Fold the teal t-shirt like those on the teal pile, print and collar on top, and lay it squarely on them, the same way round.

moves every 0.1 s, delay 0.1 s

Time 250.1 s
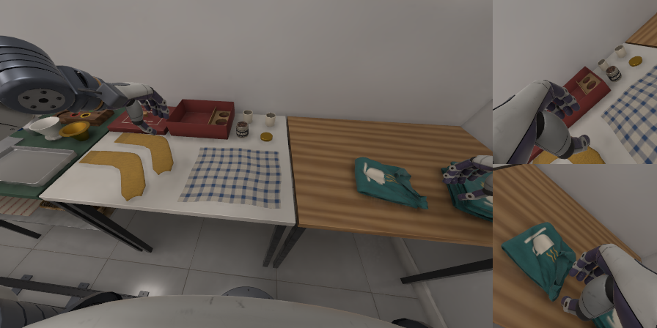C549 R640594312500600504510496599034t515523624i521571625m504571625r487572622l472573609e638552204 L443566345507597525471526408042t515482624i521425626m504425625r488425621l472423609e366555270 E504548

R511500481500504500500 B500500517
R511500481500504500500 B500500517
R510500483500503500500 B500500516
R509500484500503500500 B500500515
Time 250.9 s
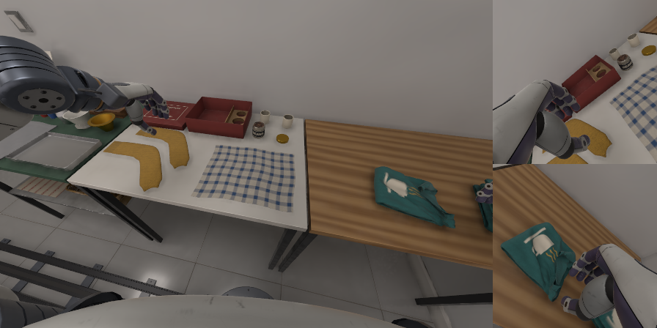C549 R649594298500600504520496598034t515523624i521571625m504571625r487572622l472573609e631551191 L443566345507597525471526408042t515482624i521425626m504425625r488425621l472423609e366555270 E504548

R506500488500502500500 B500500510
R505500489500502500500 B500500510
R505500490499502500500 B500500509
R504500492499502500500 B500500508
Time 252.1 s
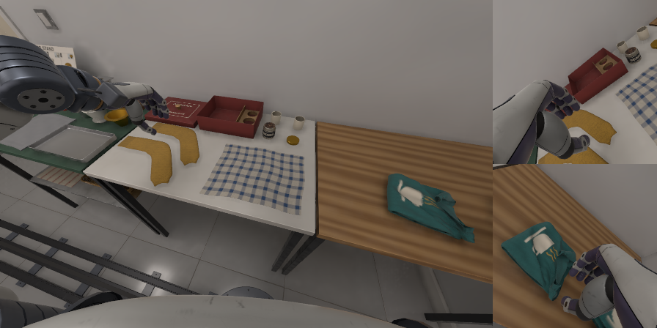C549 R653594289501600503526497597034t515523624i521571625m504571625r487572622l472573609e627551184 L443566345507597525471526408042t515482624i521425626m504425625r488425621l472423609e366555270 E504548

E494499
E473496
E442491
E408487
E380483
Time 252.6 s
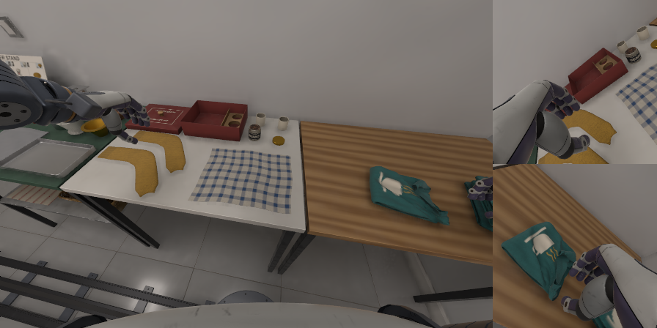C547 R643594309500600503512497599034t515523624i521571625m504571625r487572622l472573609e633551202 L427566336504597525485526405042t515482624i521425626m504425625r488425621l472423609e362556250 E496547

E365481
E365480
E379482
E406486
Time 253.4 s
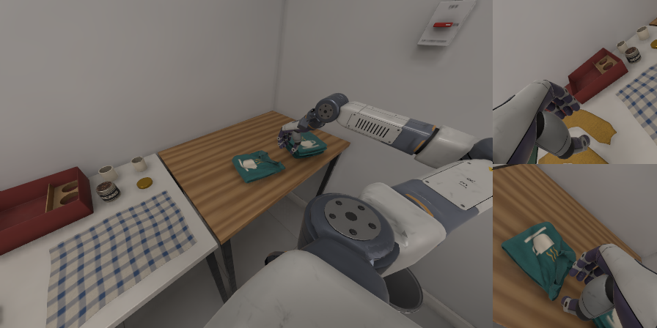C541 R541596388498600502435497576034t515523624i521571625m504571625r487572622l472573609e612553308 L375568247484597520560526424042t515482624i521425626m504425625r488425621l472423609e394558141 E448540

hold
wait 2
R496501505t500498500i500502500m500502500r500502500l500502500
R491503511
R486506516t500498500l500502500
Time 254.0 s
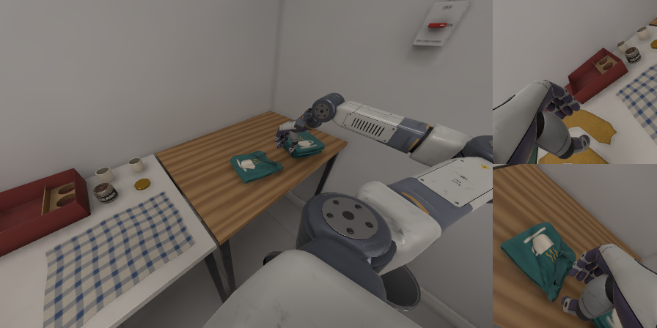C541 R539596390498600502434497575035t515522624i521572625m504572625r487572622l472574609e611553309 L375568246484597520561526425042t515482624i521425626m504425625r488425621l472423609e394558140 E448540

R482508520
R480510522
R479513523
R478516523501501500500
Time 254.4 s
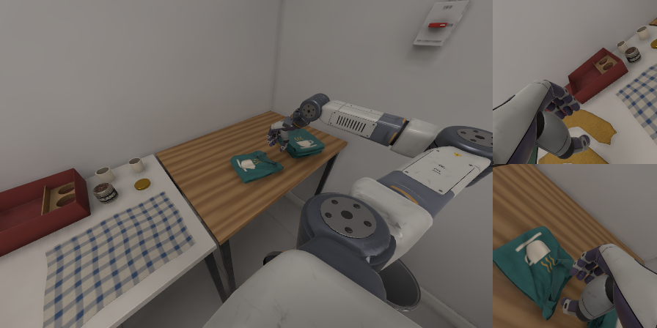C541 R532600397498600502434497575037t515521624i521573625m504573625r487573622l472575609e607553318 L375568246484597520561526425042t515482624i521425626m504425625r488425621l472423609e394558140 E448540

R477519523
R478521522
R478522520
R478525516
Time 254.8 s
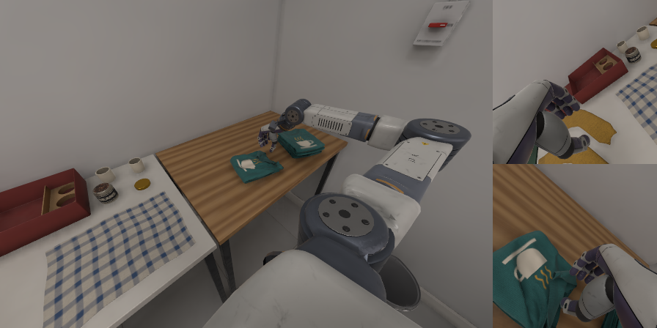C541 R523608406498600502435497576038t515521624i521573625m504573625r487573622l472575609e600554329 L375568246484597520561526425042t515482624i521425626m504425625r488425621l472423609e394558140 E448540

R479526513
R486527508
R493525504
R499522500
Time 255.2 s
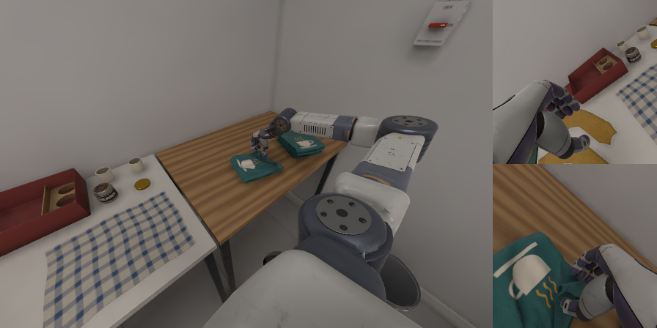C541 R516618411498600502435497576038t515521624i521573625m504573625r487573622l472575609e594555337 L375568246484597520561526425042t515482624i521425626m504425625r488425621l472423609e395558140 E448540

R500518500
R500511500
R500504500
hold
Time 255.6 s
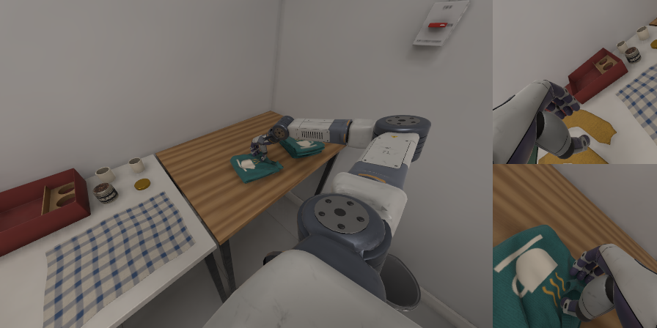C541 R515624411498600503435497576038t515521624i521573625m504573625r487573622l472575609e592555339 L375568246484597520561526425042t515482624i521425626m504425625r488425621l472423609e394558140 E448540

Rt500503500i500497500m500497500r500497500l500497500
Rt500505499i500498500m500499500r500495500l500495500
Rt501509499i500496500m500499500
Rt501512498i500495499m500498500r500496500l500496500
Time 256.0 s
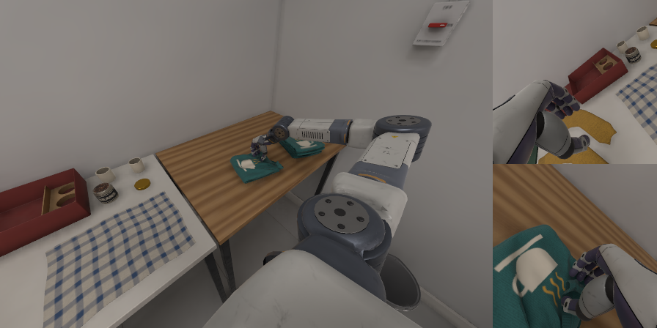C541 R516624411498600503435497576032t515524624i521571625m504572625r487570622l472572609e592555339 L375568246484597520561526425042t515482624i521425626m504425625r488425621l472423609e394558140 E448540

hold
Rt500507498i500496499m500496499r500497500l500497500
Rt500504499i500497500r500497500l500497500
Ri500497500m500497500
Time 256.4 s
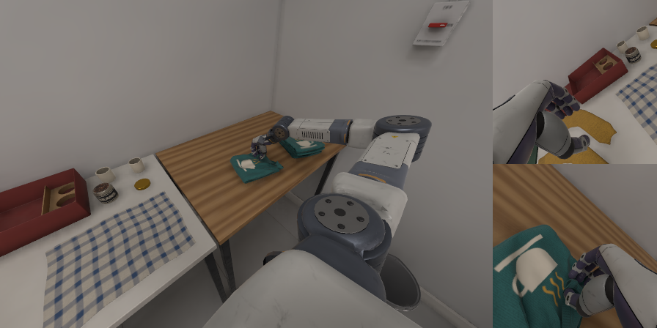C541 R516624411498600503435497576017t516535622i521566624m504569624r487566622l472568609e592555339 L375568246484597520561526425042t515482624i521425626m504425625r488425621l472423609e394558140 E448540

Rt500502500r500498500
Rt500502500i500498500m500498500r500498500l500498500
Rt500503500i500498500m500498500r500498500
Ri500498500m500498500r500498500l500497500
Rt500503500i500498500m500498500r500498500
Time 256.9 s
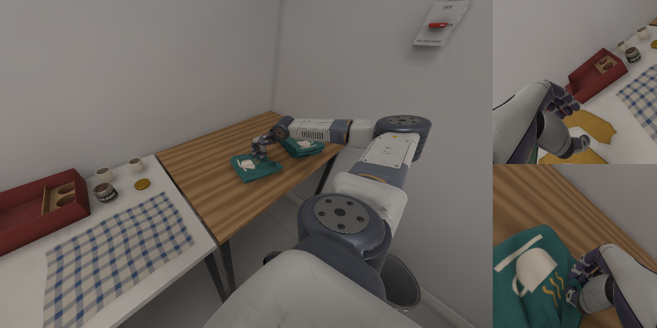C541 R516624411498600503435497576011t516538622i521562624m504566624r487563622l472565609e592555339 L375568246484597520561526425042t515482624i521425626m504425625r488425621l472423609e394558140 E448540

Ri500497500m500497500r500497500l501497500
Rt500503500
Rt500503499i500497499m500497499r500497500l500498500
Rt500503499i500497499l500498500
Rm500497500r500498500l500498500
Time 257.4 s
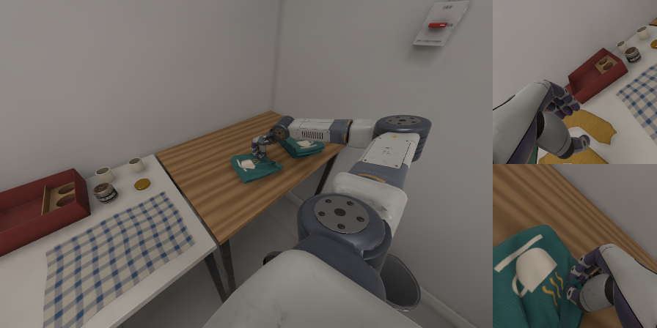C541 R516624411498600503435497576004t516542622i521559624m504562624r487560622l473562609e592555339 L375568246484597520561526425042t515482624i521425626m504425625r488425621l472423609e394558140 E448540

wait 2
Rt500502500r500499500l500499500
Ri500498500
Rr500499500l500499500
Rt500503499i500497500m500499500r500499500l500499500
Rt500504499m500498500r500498500l500498500
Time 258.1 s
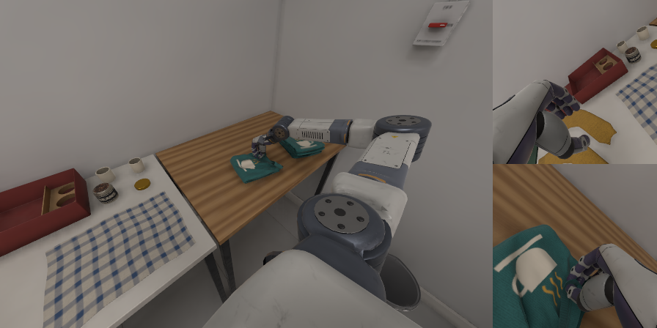C541 R516624411498600503435497576001t516543622i521558625m504559625r487557622l473559609e592555339 L375568246484597520561526425042t515482624i521425626m504425625r488425621l472423609e394558140 E448540

Ri499497499
R500498501i499496499
R501494501t500504499m500498500r500499500l500499500
R503490503500501500500
R504488504500503500500t500505498r500499500l500499500
R506488505500504500500i500495498r500498500l500499500e503504498
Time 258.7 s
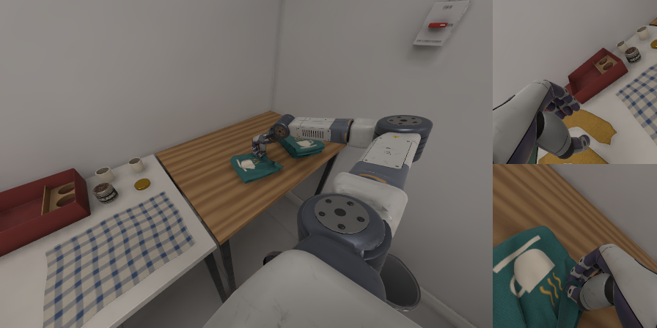C541 R516622412498600503435497576000t516543622i521558625m504557625r487555622l472557609e593555338 L375568246484597520561526425042t515482624i521425626m504425625r488425621l472423609e394558140 E448540

R508489506500504500500m500499499l500499500e503503497
R510492508500504500500
R512495510500505500500i500495499
R514497511500507500500m500499500
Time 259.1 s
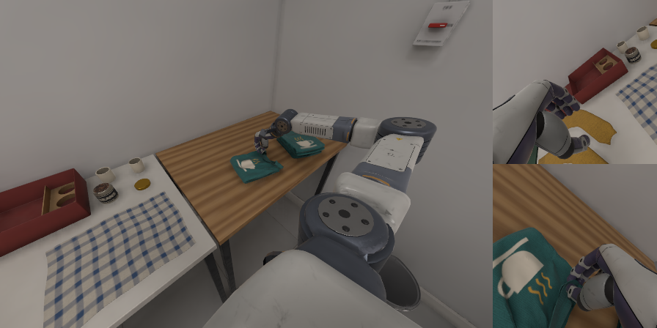C541 R519618414498600503440496580000t516543622i521557625m504557624r487553622l472556609e594556338 L375568246484597520561526425042t515482624i521425626m504425625r488425621l472423609e394558140 E448540

R515498511500507500500
R516501511500507500500
R515505511500507500500
R514509510500507500500
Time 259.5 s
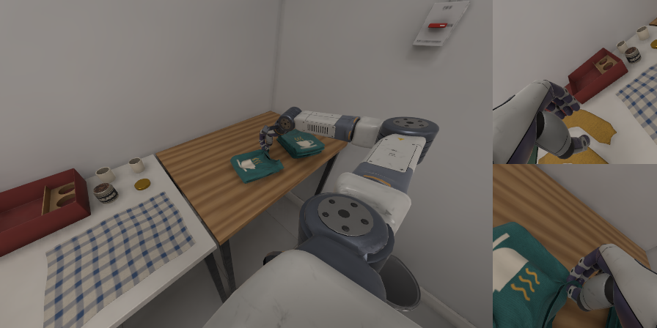C541 R525617418498600503447496585000t516543622i521557625m504557625r487553622l472556609e594556337 L375568246484597520561526425042t515482624i521425626m504425625r488425621l472423609e394558140 E448540

R512513508500506500500
R511515507500506500500t501506498
R509516506501505499500
R507514505501504500500
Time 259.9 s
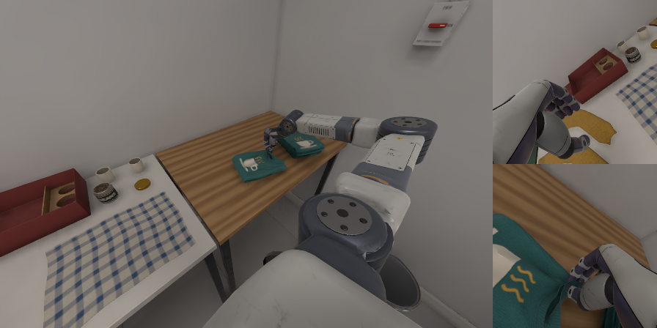C541 R530622422498600503455497589000t516543622i521557625m504557625r487553622l472556609e594556337 L375568246484597520561526425042t515482624i521425626m504425625r488425621l472423609e394558140 E448540

R506513504500504500500
R505512503500504500500
R504510502
R502507501500501500500
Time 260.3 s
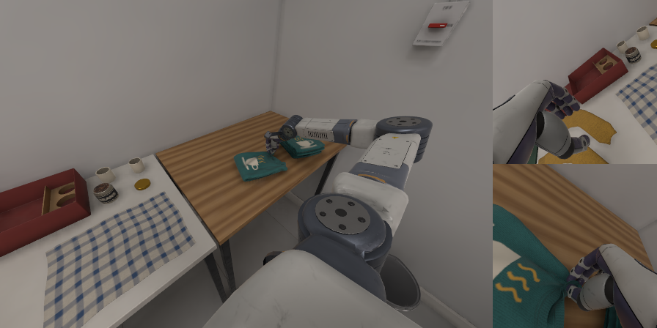C541 R532627424498600503460496592000t516543622i521557625m504557625r487553622l472556609e593556338 L375568246484597520561526425042t515482624i521425626m504425625r488425621l472423609e394558140 E448540

hold
hold
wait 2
R501502501t500505499
R503503501t500497500i500500499m500502500r500505500l500504500
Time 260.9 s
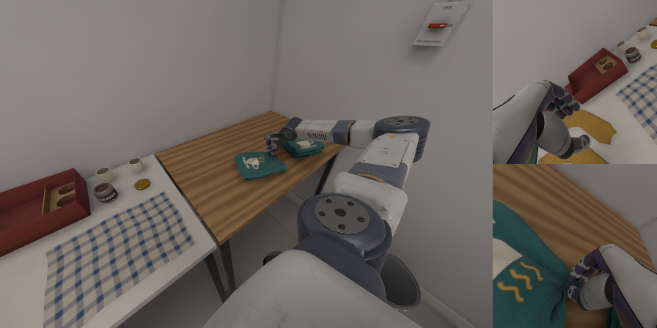C541 R533629424498600503461496592000t516543622i521557625m504557625r487553622l472556609e593556339 L375568246484597520561526425042t515482624i521425626m504425625r488425621l472423609e394558140 E448540

R504503502t500490501i500505500m500506500r500508500l499509500
R505501503t500488502i500506501r500508499l500509500
R506501504t499486502i500509501m500507501r500509500l500508500
R507501504i500509500m500505500r500507500l501506500
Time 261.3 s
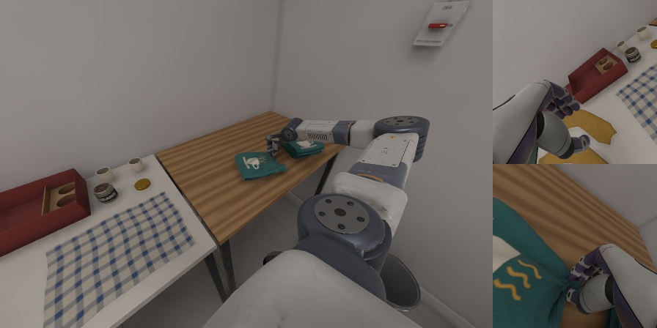C541 R534630425498600503461496592011t515535623i521561625m504562625r487560622l472563609e593556339 L375568246484597520561526425042t515482624i521425626m504425625r488425621l472423609e394558140 E448540

R508501505t500495500i500505500m500504500
R509499505500501500500t500498500m500503500r500503500l500504500
R508495504t500499500r500502500l500502500
R506489502500503500500t500497500i500502500m500503500r500504500l500503500
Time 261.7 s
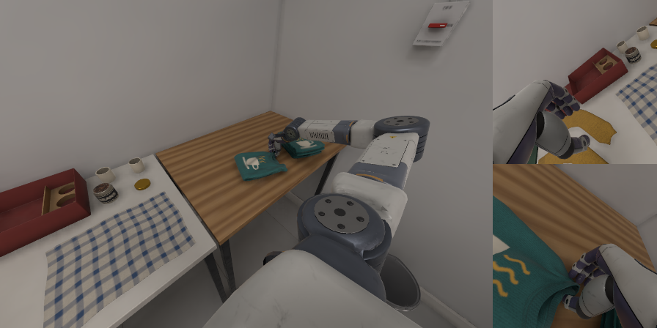C541 R537630426498600503461496592026t515527624i521568625m504567625r487567622l473569609e593556339 L375568246484597520561526425042t515482624i521425626m504425625r488425621l472423609e394558140 E448540

R503479499500507500500r500503500
R499470495500510500500t500495500i500505500m500505500r500505500l500505500
R494461490500514500500e508499491
R490457485500516500500t500495500i500505500m500505500r500505500l500505500e506503494
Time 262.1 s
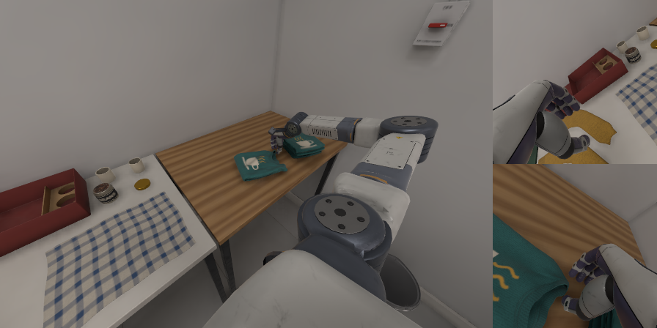C541 R539622426499600503469496595032t515524624i521571626m504570625r487571622l473573609e595555337 L375568246484597520561526425042t515482624i521425626m504425625r488425621l472423609e394558140 E448540

R486456480500519500500t500495500m500504500r500504500l500504500e504501495
R483458478500520500500t500495500i500504500m500505500r500505500l500505500e499500501
R482464477499520499500t500495500i500504500m500504500r500504500l500505500
R481470477499520499500t500495500i500505500m500504500r500505500l500505500
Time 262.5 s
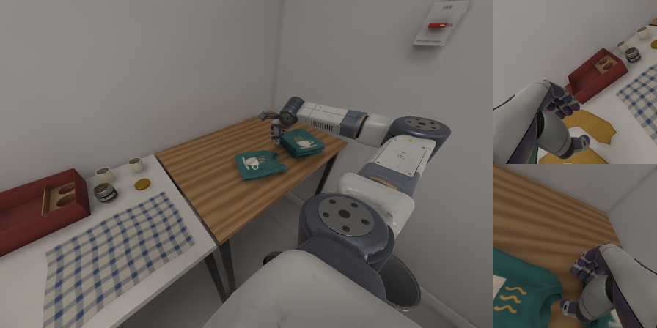C541 R534605419499600504493496600043t515518624i521576626m504576625r487577622l473578609e596555335 L375568246484597520561526425042t515482624i521425626m504425625r488425621l472423609e394558140 E448540

R482478479499519500500i500504500m500504500
R485485483500517500500l500502500
R491492490500511500500
R496497496
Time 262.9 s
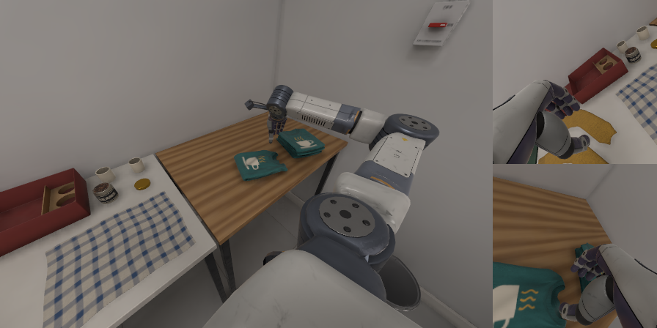C541 R528595411500600504519496598053t514513624i521581626m504581625r487581622l472583609e593555339 L375568246484597520561526425042t515482624i521425626m504425625r488425621l472423609e394558140 E448540

hold
hold
R499502500499502500500t501496500i500504500m500503500r500504500l500503500
R499503499499506500500
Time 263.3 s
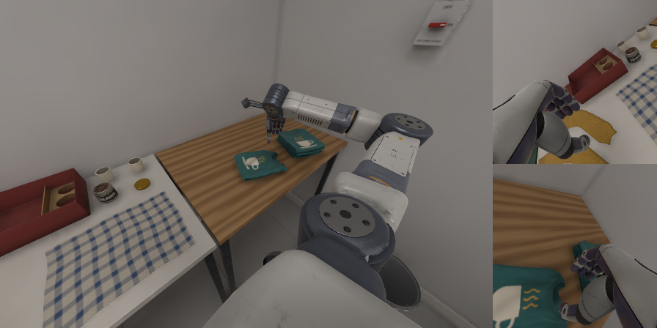C541 R527594410500600504523496597053t514513624i521581626m504582625r487581622l472584609e592556340 L375568246484597520561526425042t515482624i521425626m504425625r488425621l472423609e394558140 E448540

R498505499499509500500i500503500r500503500
R498505499499511500500t500499500
R498506499499513500500
R498507499499515500500
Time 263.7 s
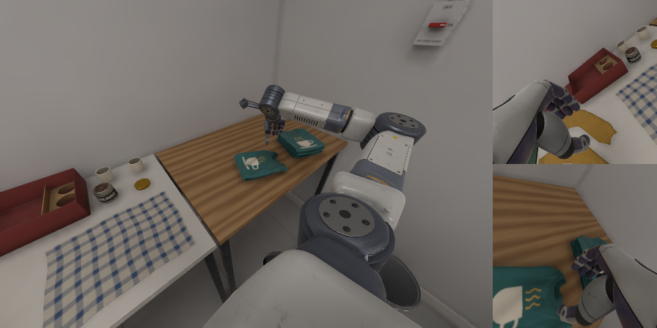C541 R526596409501600503534497594060t515509624i521584626m504584625r487585622l472587609e589556342 L375568246484597520561526425042t515482624i521425626m504425625r488425621l472423609e394558140 E448540

R498509499499516500500
R498510500499517500500
R499510500499518500500
R499511499499518501500
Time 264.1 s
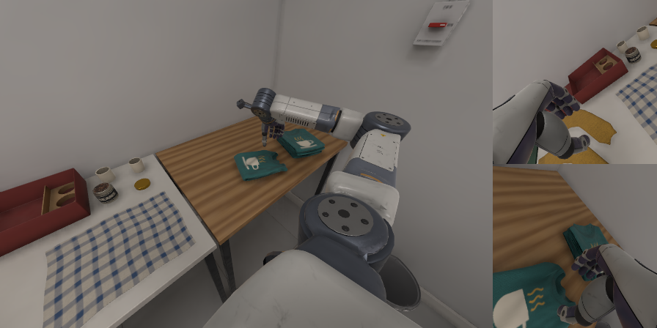C541 R525599409501600501553498585060t515509624i521585626m504584625r487585622l472587609e584557346 L375568246484597520561526425042t515482624i521425626m504425625r488425621l472423609e394558140 E448540

R499512499499518501500
R499512500499518501500
R500512501499518500500
R500513501499517501500
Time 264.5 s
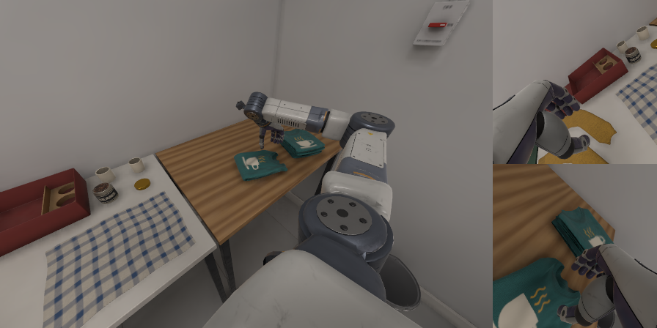C541 R525604409499600500573500569060t515509624i521585626m504584625r487585622l472587609e579558350 L375568246484597520561526425042t515482624i521425626m504425625r488425621l472423609e394558140 E448540

R500514500499516501500
R501513500499515501500
R500513500499514500500
R500512500499513501500
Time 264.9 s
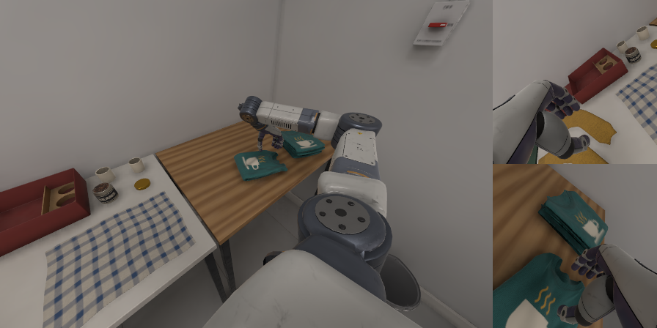C541 R525609409498600499586502550060t515509624i521585626m504584625r487585622l472587609e575560353 L375568246484597520561526425042t515482624i521425626m504425625r488425621l472423609e394558140 E448540

R500511500500511501500
R500510500500510501500
R500509499500508500500
R500506500500506500500
